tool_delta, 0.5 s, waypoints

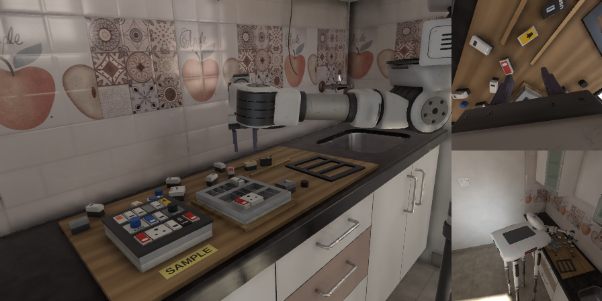R 52 278 1013, 1 100 -1, 100 -1 0, 57. Base. Camera 1219, -2 27 96, 100 7 0

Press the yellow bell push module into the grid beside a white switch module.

R563517539500501460500 B500500500
